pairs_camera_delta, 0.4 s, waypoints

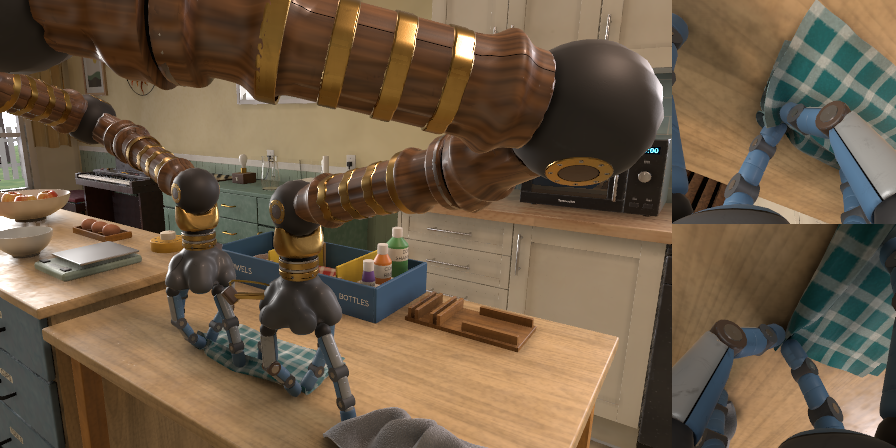R -55 252 771, 0 97 22, 78 -14 61, 2, tips 0 -12 178, 116 0 177, 0 9 178, -116 0 177. L -248 216 927, 0 98 22, 72 -15 67, 0, tips 0 8 178, 116 0 177, -1 -11 178, -115 0 177. Base. Camera 437, 0 -97 -23

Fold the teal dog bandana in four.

R: position x=+0 y=+0 z=+0 grip=+25 thumb thumb_x=+0 thumb_y=-16 thumb_z=+0 index index_x=+0 index_y=+0 index_z=+0 middle middle_x=+0 middle_y=+10 middle_z=+1 ring ring_x=+0 ring_y=+0 ring_z=+0 | L: position x=+0 y=+1 z=+0 thumb thumb_x=+0 thumb_y=-27 thumb_z=-19 index index_x=+0 index_y=+0 index_z=+0 middle middle_x=+1 middle_y=+36 middle_z=-29 ring ring_x=+0 ring_y=+0 ring_z=+0 | base forward=+0 left=+0 turn_left=+0.0
